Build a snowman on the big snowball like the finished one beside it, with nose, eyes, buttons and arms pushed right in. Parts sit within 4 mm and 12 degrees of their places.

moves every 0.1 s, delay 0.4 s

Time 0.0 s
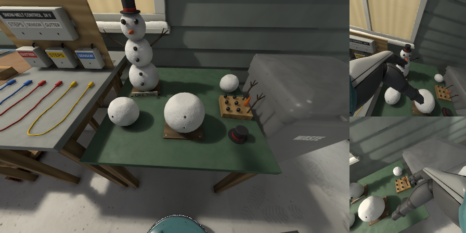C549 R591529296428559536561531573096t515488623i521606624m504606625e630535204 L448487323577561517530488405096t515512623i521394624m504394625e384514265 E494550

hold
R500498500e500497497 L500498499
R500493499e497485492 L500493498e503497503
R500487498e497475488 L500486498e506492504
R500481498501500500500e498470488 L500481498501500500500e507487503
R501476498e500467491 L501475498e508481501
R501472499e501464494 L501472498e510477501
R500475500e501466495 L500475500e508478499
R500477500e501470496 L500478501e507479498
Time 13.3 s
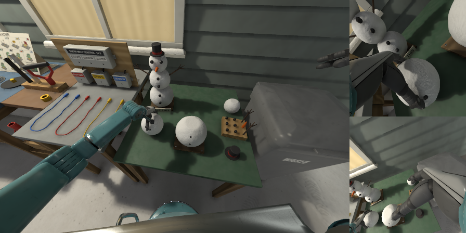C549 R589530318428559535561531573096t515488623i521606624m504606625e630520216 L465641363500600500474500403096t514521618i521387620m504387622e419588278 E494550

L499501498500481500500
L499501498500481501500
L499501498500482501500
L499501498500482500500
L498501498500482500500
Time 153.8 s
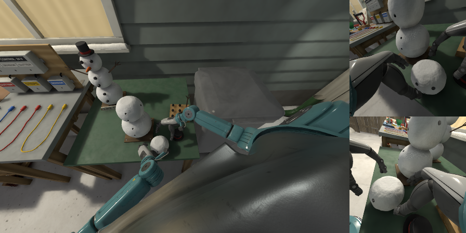C554 R485654330476589461414500551084t515498624i521596626m504596625e574602296 L470654307523589539586500449084t515503624i522404625m504404625e433608220 E467554

R497507495t500499500i500501500m500498500 L504507505t500498500i500503500m500504500
R496503494i500502500m499500500 L504502507t500496500i500503500m500502500
R497501495t500504500i500498500m500498500 L502500505t500501500i500499500m500501500
Rt500500499i500500499m500498500 L501500502m500501500
R500499500t500498500i500497500m500497500
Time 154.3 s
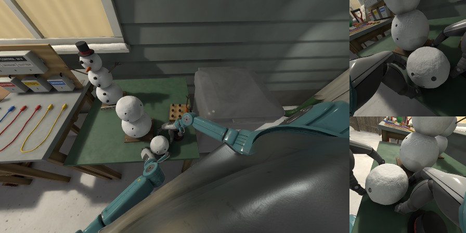C554 R484667330477589461414500551074t515504625i521592626m504593625e570604294 L471667307523589538586500449076t516498624i521408625m504406625e436609221 E467554

Rt500501500i500501500m500499500 Lt500497500i500501500m500503500
Rt501506501i500498501m500499500 Lt500495500m500505500
Rt501509500i500497500 Lm500505500
Rm500499500 Lt499495500m500505500
Ri500496500m500498500 Lt500499500i500503500m499500500
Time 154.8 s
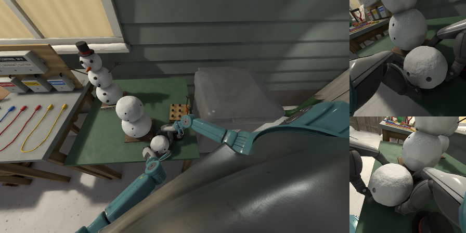C554 R483668328477589461414500551074t515502624i521592626m504590625e569605293 L472668309523589538586500449071t516496624i521410625m504410625e438608223 E467554

Rt501506500i500494500m500497500 Lt500495500i500506501m499500500
Rt501507500i500493500 Lt500493500i500507501m500501500
Rm500497499 Lm500501500
R500499500t502508500 L501499500t501493500i500507500m500503500
R500493500i500493501m500498500 L501493500i500507500
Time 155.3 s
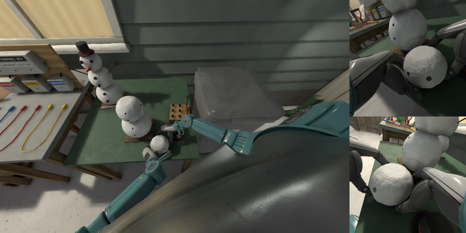C554 R483668328477589461414500551069t514507624i521592625m504590625e569605293 L472668309523589538586500449063t515491624i521410625m504416625e438608223 E467554

R500485500 L500485501
R499477499500501500500 L500477501t502494500i500508500m500502500
R499472499 L500472500500501500500e490498501
R500465499499501500500 L500464500500502500500m500502500e488497503
R500459499499502500500 L500458501500502500500t502493499e490496504
